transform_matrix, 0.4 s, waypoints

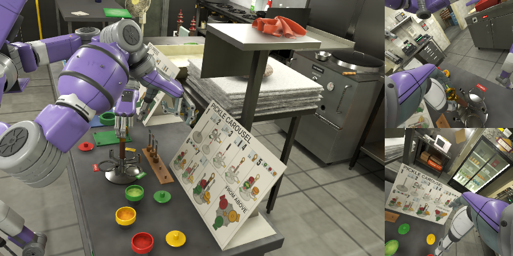R 541 -196 363, 0 0 -100, 100 0 0, 96, tips 15 -12 123, 23 105 124, 6 106 125, -10 40 66. L 434 45 183, 0 0 -100, 13 99 0, 33, tips 15 -23 124, 24 -71 125, 6 -70 125, -10 -40 66. Base. Camera 454 -907 748, 19 85 -49, 98 -16 11
right matrix: -0.001 1.000 -0.003 0.541 1.000 0.001 -0.001 -0.196 -0.001 -0.003 -1.000 0.363; gripper: 0.096; thumb: 0.015 -0.012 0.123; index: 0.023 0.105 0.124; middle: 0.006 0.106 0.125; ring: -0.010 0.040 0.066
left matrix: -0.992 0.130 0.002 0.434 0.130 0.992 -0.002 0.045 -0.002 -0.002 -1.000 0.183; gripper: 0.033; thumb: 0.015 -0.023 0.124; index: 0.024 -0.071 0.125; middle: 0.006 -0.070 0.125; ring: -0.010 -0.040 0.066
base: 0.000 0.000 0.000

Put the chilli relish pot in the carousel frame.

right matrix: 0.214 0.976 0.048 0.517 0.971 -0.218 0.100 -0.247 0.108 0.025 -0.994 0.229; gripper: 0.075; thumb: 0.015 0.002 0.124; index: 0.024 0.091 0.126; middle: 0.006 0.091 0.125
left matrix: -0.999 -0.054 0.004 0.450 -0.054 0.999 -0.003 0.072 -0.004 -0.003 -1.000 0.244; thumb: 0.015 -0.022 0.124
